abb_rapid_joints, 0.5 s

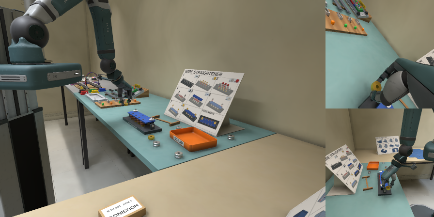R joints -60 41 134 -32 0, 264 383 87, 0 0 -100, 50 87 0, 11, tips 15 28 124, 15 64 125, 7 45 64. Torso joints 730. Base. Camera 631 -688 331, -14 96 -24, 99 15 0
MoveAbsJ [-59.9,41.0,133.7,-31.8,-0.2], vmax, fine, tool0;
g_MoveTo 11.5;
Set_thumb [15.1,28.0,123.8];
Set_index [15.2,64.5,125.1];
Set_middle [6.8,44.5,63.6];
Set_torso [730.3];
Set_base [0.0,0.0,0.0];

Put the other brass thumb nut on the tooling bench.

MoveAbsJ [-65.4,52.3,129.3,-38.6,0.0], vmax, fine, tool0;
g_MoveTo 0.0;
Set_thumb [15.4,35.8,122.2];
Set_index [16.3,56.4,123.1];
Set_middle [6.8,44.6,63.5];
Set_base [-0.1,0.0,0.0];
